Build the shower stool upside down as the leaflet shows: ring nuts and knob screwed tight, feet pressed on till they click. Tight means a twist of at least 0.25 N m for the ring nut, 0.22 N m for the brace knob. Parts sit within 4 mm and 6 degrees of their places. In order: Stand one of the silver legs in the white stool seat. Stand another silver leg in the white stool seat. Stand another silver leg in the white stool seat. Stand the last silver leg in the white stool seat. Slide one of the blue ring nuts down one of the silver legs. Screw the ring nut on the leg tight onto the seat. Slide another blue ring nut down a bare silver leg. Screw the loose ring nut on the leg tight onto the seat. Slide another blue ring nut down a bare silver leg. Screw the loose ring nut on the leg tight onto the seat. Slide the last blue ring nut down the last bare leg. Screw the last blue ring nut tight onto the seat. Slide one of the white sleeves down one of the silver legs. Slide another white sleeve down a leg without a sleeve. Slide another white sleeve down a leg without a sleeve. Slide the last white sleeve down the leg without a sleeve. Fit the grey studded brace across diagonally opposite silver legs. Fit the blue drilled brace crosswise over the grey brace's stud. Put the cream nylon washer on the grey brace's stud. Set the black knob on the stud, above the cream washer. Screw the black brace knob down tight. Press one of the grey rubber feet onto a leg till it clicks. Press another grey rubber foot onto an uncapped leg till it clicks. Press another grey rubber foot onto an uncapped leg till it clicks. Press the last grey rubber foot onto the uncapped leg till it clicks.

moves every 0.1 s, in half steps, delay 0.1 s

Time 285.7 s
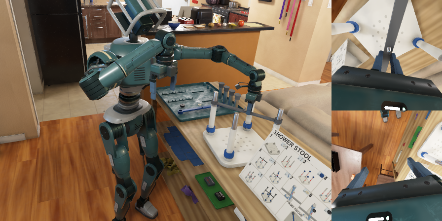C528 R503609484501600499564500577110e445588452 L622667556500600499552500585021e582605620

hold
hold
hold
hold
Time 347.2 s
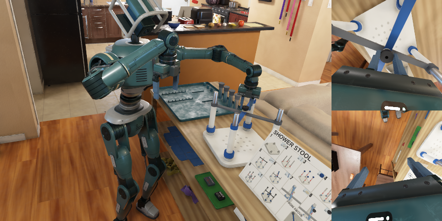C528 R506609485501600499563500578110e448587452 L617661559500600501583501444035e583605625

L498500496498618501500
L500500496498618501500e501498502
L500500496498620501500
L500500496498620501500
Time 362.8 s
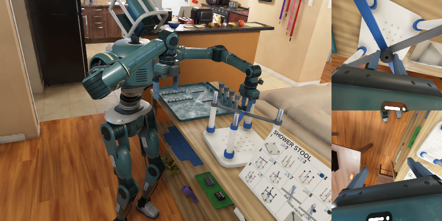C528 R506609485501600499563500578110e448587452 L617661558501600501527501404035e583606626

L498500496496610502500
L498500496497608504500
L500500496499606503504
L500500496500580500500
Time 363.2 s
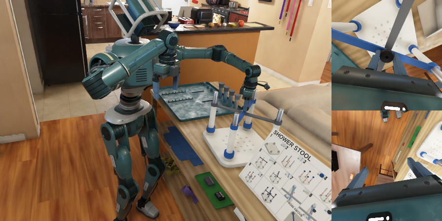C528 R506609485501600499563500578110e448587452 L617661558501600500444500417035e583606626

L500500496500550500500
L501500497500528500500e501492502
hold
hold
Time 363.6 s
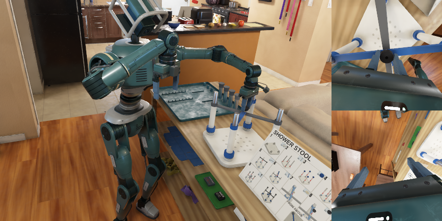C528 R506609485501600499563500578110e448587452 L617661558501600500422501438035e583606626

hold
L499500498500502500514
L499500498500502500511
hold
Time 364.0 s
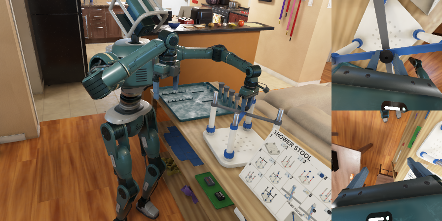C528 R506609485501600499563500578110e448587452 L617661558501600500421501439042e583605626

hold
L500484500
L500456500
L498432501
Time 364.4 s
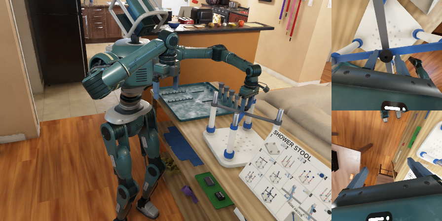C528 R506609485500600500563500578110e448587452 L617658558501600500421501439046e583604626

L498424501
L500440500
L500470500
hold
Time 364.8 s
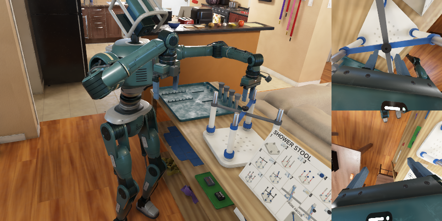C528 R506609485501600499563500578110e448587452 L616646558501600499421501439046e583600626

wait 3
B499501501
B493505504
B482512509
B469520516
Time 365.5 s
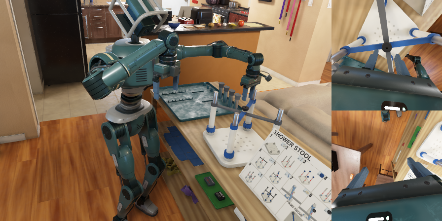C528 R506609485500600500563500578110e448587453 L616646559501600500421501439046e583600627

B458526521
B452530525
B451531525
B456528523
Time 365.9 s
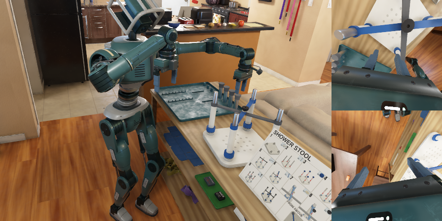C528 R505609506500600500558500581110e449587469 L611646586501600500424501435046e574600651

L501500497 B464523519
B476515513
B488508506
B494505503
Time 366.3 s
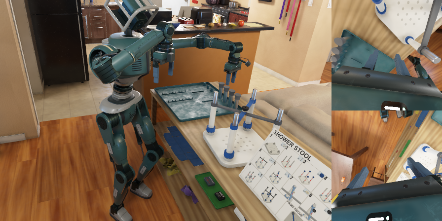C528 R503609527501600499554500584110e449587487 L604646612501600499428500430046e563600675

B489509507
B479517513
B469525517
B463530520
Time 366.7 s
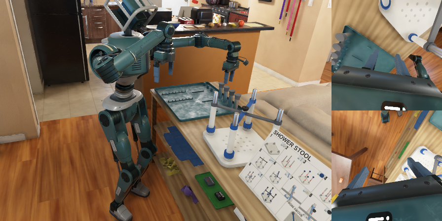C528 R503610532500600500552500586110e449587493 L602646620501600500429501429046e560600683

B459533522
B460532522
B464529520
B470524517
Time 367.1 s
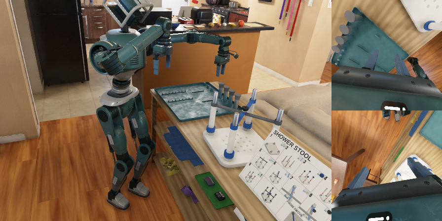C528 R501609556501600500547500589110e450587512 L595646649501600500434501425046e549600709

B479517512
B489508506
hold
hold
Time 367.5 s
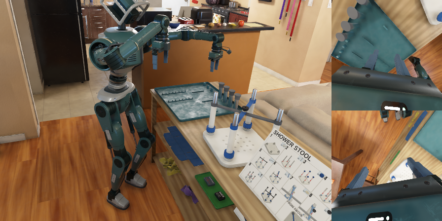C528 R498609570501600499543500590110e449587524 L589646667501600500437500422046e541600725

hold
hold
hold
hold
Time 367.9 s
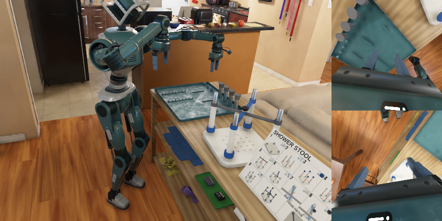C528 R499609569501600500543500590110e449587524 L589646666501600500437501423046e541600724

hold
L503514510496486505506
L505526522490470507500
L506534529488464508500
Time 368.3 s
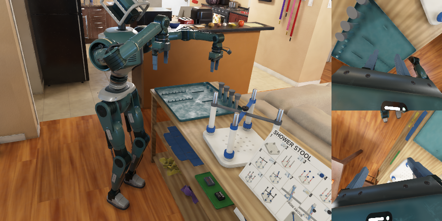C528 R499609569501600500543500590110e449587524 L589647666500600499439499421046e541600725

L506532526488464508500
L506532524489464510500
L506532526489464510500
L506532526489464510500
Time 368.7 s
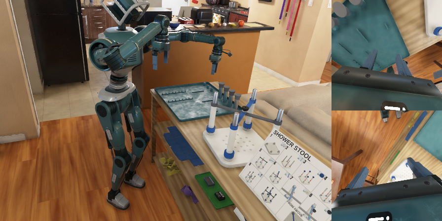C528 R499609569501600500543500590110e449587524 L591654673494599489466487407052e538605731

L507532528488464508500
L508532525488464508500
L509532527488464508500
L508530525488464511500
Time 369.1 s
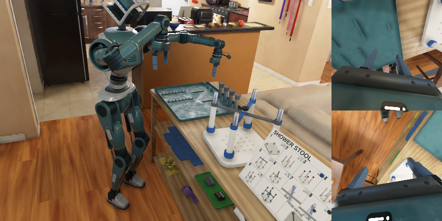C528 R499609569501600500543500590110e449587524 L592661678492597478492478403052e536609735

L508528529489464510500
L508526529488464508500e485506523
L510524529488464508500e488506520
L510522529489464510500e487506518
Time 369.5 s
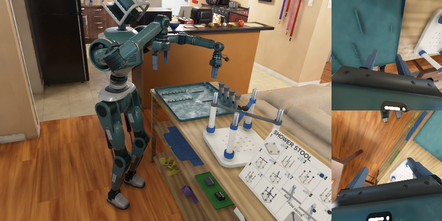C528 R499609569501600500543500590110e449587524 L594667684492594468519470406052e533611740

L511522530489464510500
L512518532488464508500
L510516533488464508500
L510514533488464508500
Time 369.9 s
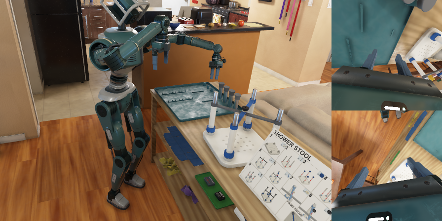C528 R499609569501600500543500590110e449587524 L597671691495591458544465418052e530613744

L513512534489464510500
L514510536489464510500
L514508536488464508500
L513508538488464508500
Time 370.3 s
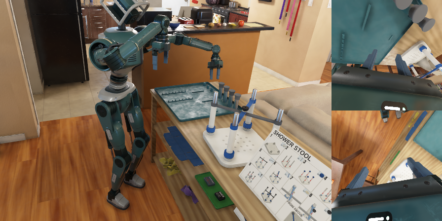C528 R499609569501600500543500590110e449587524 L599673697500587452564463432052e528614746

L515504537488464508500
L516502539489464510500
L516500539488464511500
L514500540489464510500
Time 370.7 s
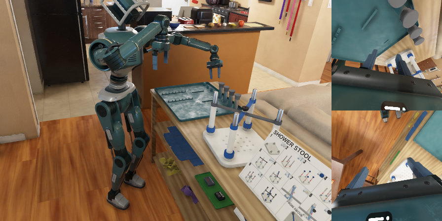C528 R499609569501600500543500590110e449587524 L602674706509583445583463458052e524614750

L515500542488464508500
L516500541488464508500
L516502541489462510500
L515504537489464510500
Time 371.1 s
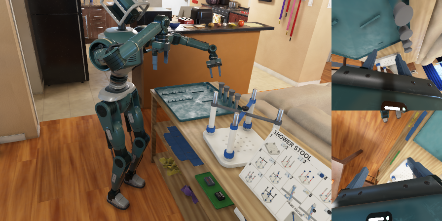C528 R499609569501600500543500590110e449587524 L606674715518579441593466484052e522615752

L514504536489464510500
L514506536488464508500e489494510
L513508534488464508500
L514512531488464508500
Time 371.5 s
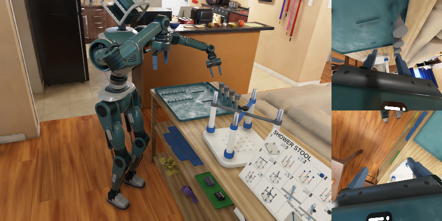C528 R499609569501600500543500590110e449587524 L608675721527576441596472508052e520614754

L512516528489464510500
L510520524489464510500
L508524520489464510500
L507530514489464510500
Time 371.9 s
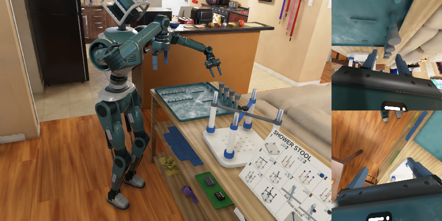C528 R499609569501600500543500590110e449587524 L611679728539573443591482538052e518615756

L505536511489464510500
L504540507488464508500
L503542505488464508500
L503544501489464510500
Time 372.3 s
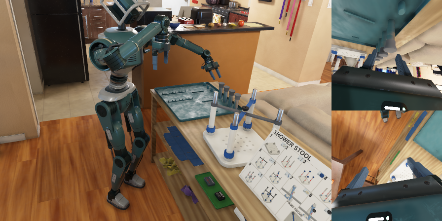C528 R499609569501600500543500590110e449587524 L612685730547571448580491559052e517616756

L503542501489466510500
L501528502494480505500
L501510502498492501500
L500500500
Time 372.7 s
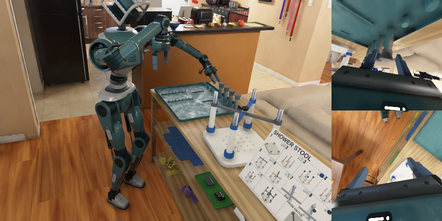C528 R499609569501600500543500590110e449587524 L612693730553571454566500575052e517618756

hold
L501504502
L507522501
L516542496
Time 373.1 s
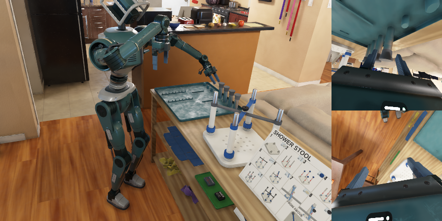C528 R499609569501600500543500590110e449587524 L612694730554571454565500576052e517618756

L532558479e529566451
L545564466e536582430
L535554468e531566433
L523532479e523538452
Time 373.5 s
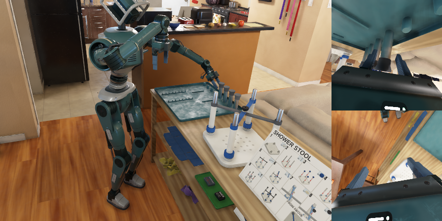C528 R499609569501600500543500590110e449587524 L619706726553571453566500575052e524633743

L510512493e509514478
hold
hold
L500500500500500500460
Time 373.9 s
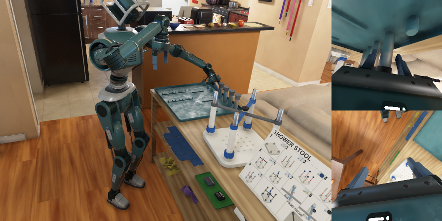C528 R499609569501600500543500590110e449587524 L621709724553571454565500576052e526635740

L500500500500500500460
L500500500500500500460
L500500500500500500460
hold
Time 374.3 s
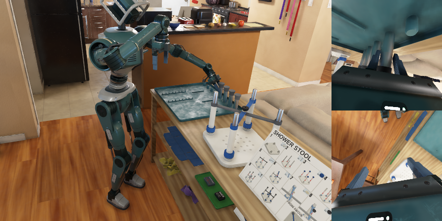C528 R499609569501600500543500590110e449587524 L621709724553571454565500576031e526635740

hold
L500492500
L501452502
L502408499
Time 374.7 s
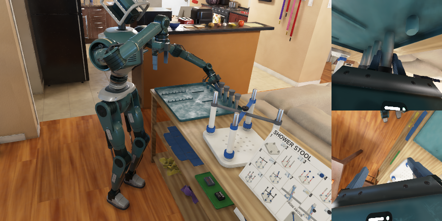C528 R499609569501600500543500590110e449587524 L621705724554571454565500576031e525633743

L497384495500502500500
L493382486498508501500
L491388478498514501500
L490390467500518500500
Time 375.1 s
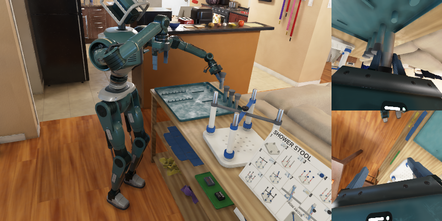C528 R498609569501600500543500590110e449587524 L621684722552571452568500573031e521622751

L487388462500522500500
L485388458498522501500
L483396450498522501500e502470504
L479404437500524500500
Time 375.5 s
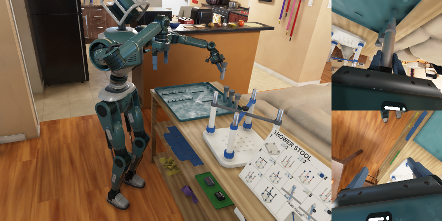C528 R499609569501600500543500590110e449587524 L618661714544571445578500563031e519614755

L474416423500526500500
L468432411498526501500
L467448400498524501500
L463462393500524500500
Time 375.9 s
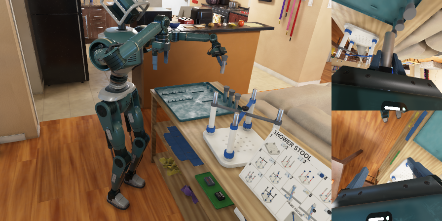C528 R499609569501600500543500590110e449587524 L612645698534571438588500548031e521610754

L463474389500524500500
L461482389500522500500e527500473
L461486388498522501500e529494469
L461486388498522501500e531498464
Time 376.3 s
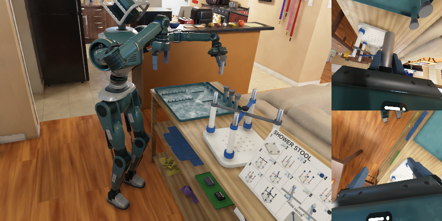C528 R499609569501600500543500590110e449587524 L604640675523571434594500533030e526611749

L461486388500522500500
L460486386500522500500
L461486389500520500500
L461486388498522501500
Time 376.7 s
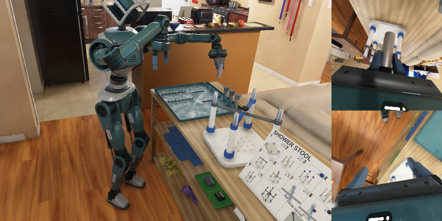C528 R499609569501600500543500590110e449587524 L595637649511571431599500516030e534611738

L461486389498522501500e536496434
L461486389500522500500e532492432
L461486389499520498500e532494425
L462488391499520498500e530496417
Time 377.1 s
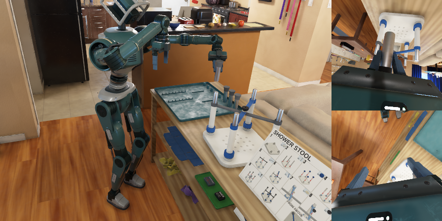C528 R499609569501600500543500590110e450587524 L588634629501571430600500502030e540610727

L461488389500520500500e526496410
L461486389500520500500e522490406
L461486389500520500500
L462484391497522499500
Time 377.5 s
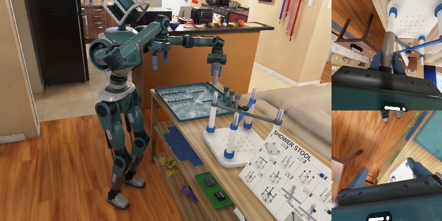C528 R499609569501600500543500590110e450587524 L580632605491571430599501487030e545609709

L462486391497522499500
L463486397499520498500
L475490434500512500500
L491496478
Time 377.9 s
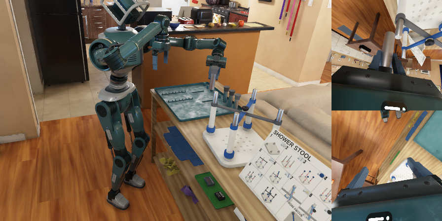C528 R499609569501600500543500590110e449587524 L571629583480571432596500472031e545607684

hold
L502500504
L506500499
L529500490501500497500
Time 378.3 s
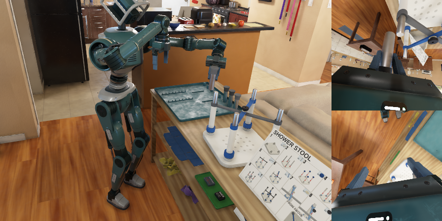C528 R499609569501600500543500590110e449587524 L571629583480570432596500472031e545607684

L549502486500500496500
L539508489
L516512496
L503518501e502502504
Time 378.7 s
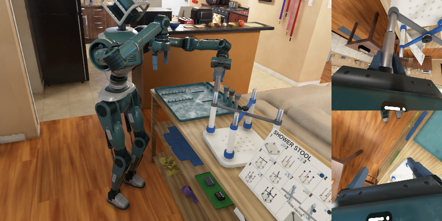C528 R499609569501600500543500590110e449587524 L579630581481571432596499472031e544606677

L499522503
L500514500
L501508502
hold
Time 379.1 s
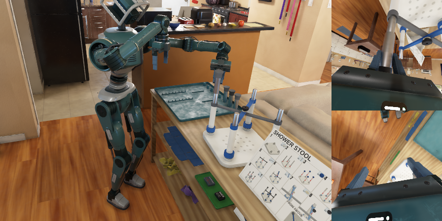C528 R499609569501600500543500590110e449587524 L579633581481571432596499472031e544607677

hold
L501542502
L501580502
L501580502
L501550502
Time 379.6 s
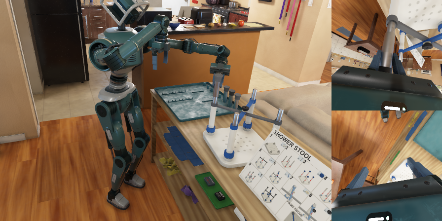C528 R498609569501600500543500590110e449587524 L579641581481571432596499472030e544612678

L501522502
hold
hold
hold
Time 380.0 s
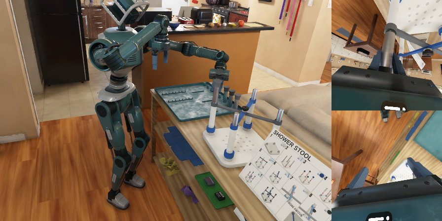C528 R498609569501600500543500590110e449587524 L578647581482571432596498472030e544615678

L502512504
hold
L504504503500500500500
L504496503
L504494503
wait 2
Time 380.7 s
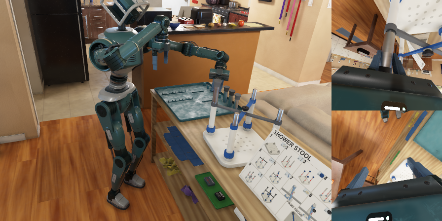C528 R499609569501600500543500590110e449587524 L579647581481571432596498472030e544615678

hold
L501498502
L502500504500500500523
hold
hold
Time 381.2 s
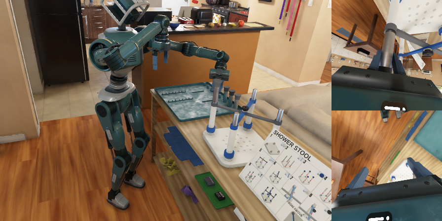C528 R499609569501600500543500590110e450587524 L579647581481571432596498472040e544615678

L500500500
hold
hold
L500496504
L507468530500498500500
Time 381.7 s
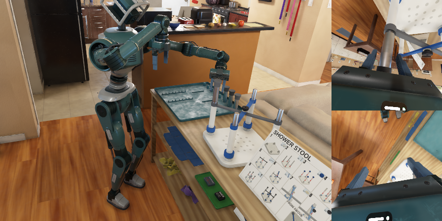C528 R499609569501600500543500590110e450587524 L579647581481571432596498472053e544615678

L514444558500496500500e514474558
L503466568500484500500e514484589
L484512560500470500500
L471552549500462500500
